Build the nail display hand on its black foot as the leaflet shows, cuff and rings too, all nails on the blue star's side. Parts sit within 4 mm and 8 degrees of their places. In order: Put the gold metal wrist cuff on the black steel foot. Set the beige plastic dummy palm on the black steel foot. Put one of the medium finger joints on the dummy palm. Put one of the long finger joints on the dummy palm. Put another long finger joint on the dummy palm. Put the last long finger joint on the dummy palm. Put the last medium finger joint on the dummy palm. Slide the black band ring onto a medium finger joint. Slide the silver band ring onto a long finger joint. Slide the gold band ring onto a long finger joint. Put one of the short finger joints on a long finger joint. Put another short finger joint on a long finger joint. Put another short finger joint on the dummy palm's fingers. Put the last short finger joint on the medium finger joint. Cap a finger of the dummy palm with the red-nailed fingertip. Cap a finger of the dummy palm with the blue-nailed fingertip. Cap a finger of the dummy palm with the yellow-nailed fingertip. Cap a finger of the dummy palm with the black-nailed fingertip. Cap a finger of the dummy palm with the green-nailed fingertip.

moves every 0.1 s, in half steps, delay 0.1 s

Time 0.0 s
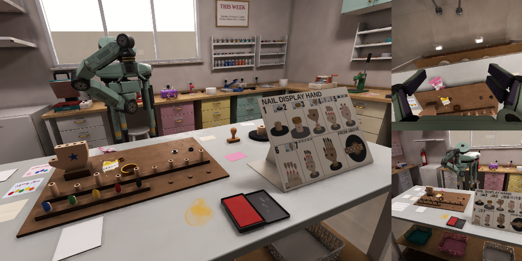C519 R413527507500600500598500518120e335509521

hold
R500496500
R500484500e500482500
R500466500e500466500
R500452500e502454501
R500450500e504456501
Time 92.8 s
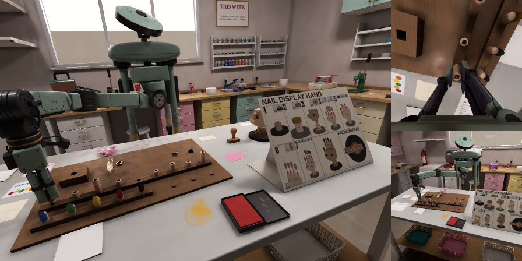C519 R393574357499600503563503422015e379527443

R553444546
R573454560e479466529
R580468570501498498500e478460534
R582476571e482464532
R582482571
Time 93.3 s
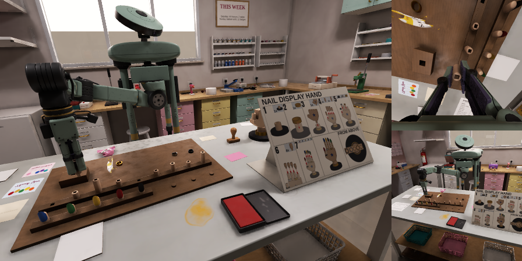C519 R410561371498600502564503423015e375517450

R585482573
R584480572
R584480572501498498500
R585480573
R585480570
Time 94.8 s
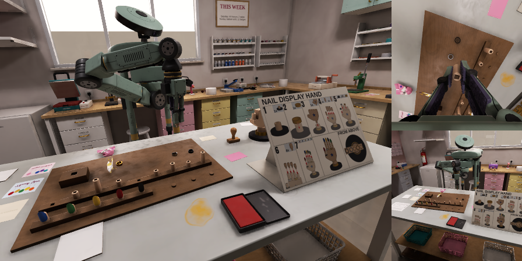C519 R480545426499600501566501425015e392501444

R594480555501498498500e583490463
R597480557e594498461
R596482551e596496468
R596480551e604502471
R597480550498498499500e604498481
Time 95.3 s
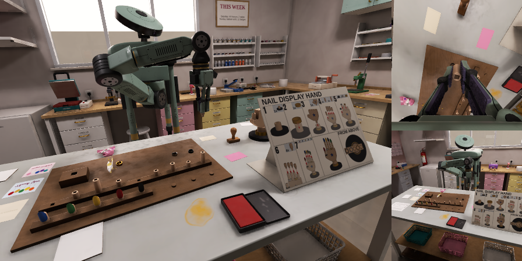C519 R506540441499600501567502426015e416499434

R598482548e604486496
R598480548e606494500
R601480548500500497500e612506501
R599482544e607500512
R600480546500498497500
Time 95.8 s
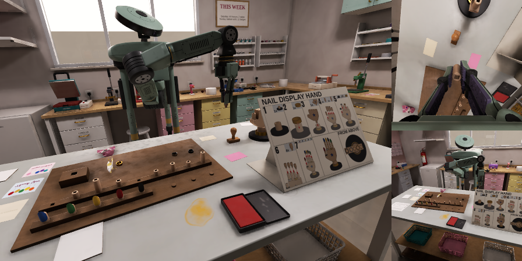C519 R533534454499600501567501426015e446498432

R601480548
R601480548
R602482546
R599484544
R587498540
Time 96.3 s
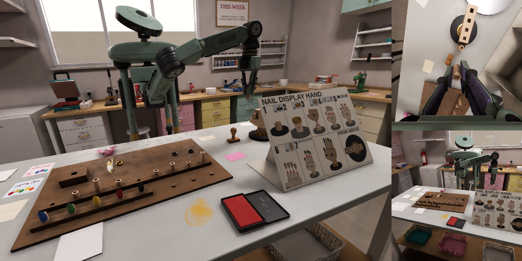C519 R560529467499600501568501427015e474495442

R573512532
R546524518498498499500
R521528505
R504522498
R498514499
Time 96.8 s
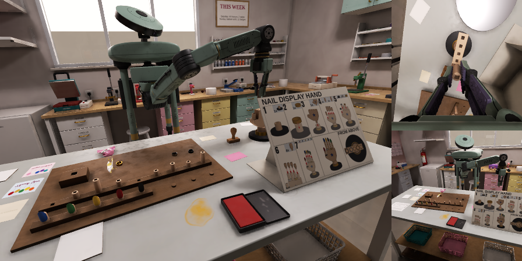C519 R573533473500600500569500427015e490498451

R498508499
R500504500
hold
hold
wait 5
R498518499
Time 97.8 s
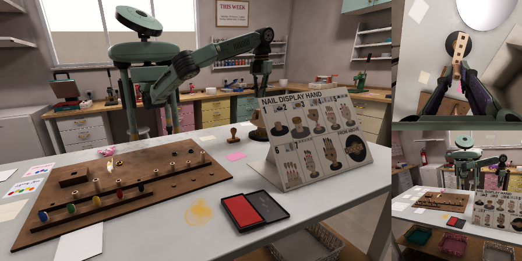C519 R573535473500600500569500427015e489498450

R498534499
R501540498
R500536500
R500526500
R500518500
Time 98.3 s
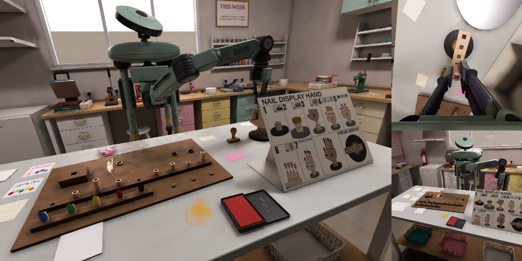C519 R573543473500600500569500427015e489501447

R500510500
hold
hold
R500506500
R500512500
R500510500
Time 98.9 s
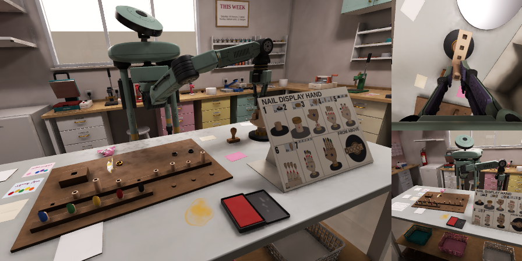C519 R573545473500600500569500427015e488503446

hold
hold
R500504500500500500515
hold
hold
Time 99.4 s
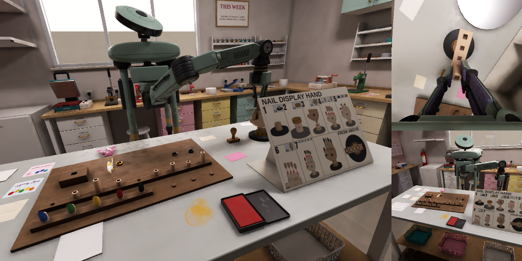C519 R573547473500600500569500427019e488503446

hold
hold
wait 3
R500488500
R500476500
R500460500
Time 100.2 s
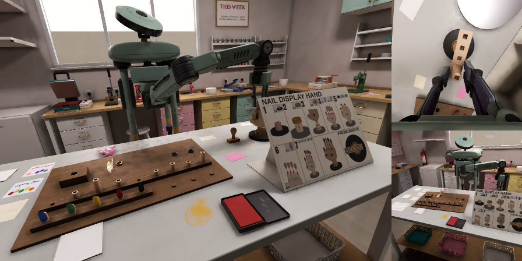C519 R573546473500600500569500427030e488503446

R498450499
R484446491
R466450478
R440468460
R419488445
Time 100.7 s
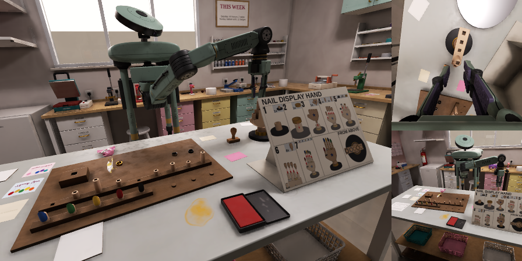C519 R569533470500600500569500427030e485498448

R408504437500502500500
R408512437502502501500
R408516437
R404518434
R407518438502502501500
